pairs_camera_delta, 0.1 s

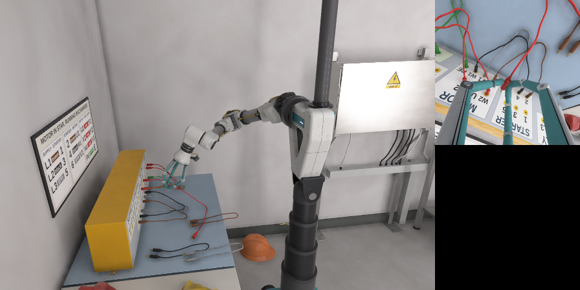R -237 193 1391, -46 84 28, 9 36 -93, 7, tips 0 -15 199, 5 5 197, -5 5 197. Base. Camera 1675, -3 -93 -36

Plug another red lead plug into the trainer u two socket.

position x=-50 y=-14 z=+45 rotation rx=-0.1 ry=-1.5 rz=-1.7 grip=-7 thumb thumb_x=+0 thumb_y=+14 thumb_z=-4 index index_x=-7 index_y=-10 index_z=-4 middle middle_x=+9 middle_y=-10 middle_z=-5 | base forward=+0 left=+0 turn_left=+0.0
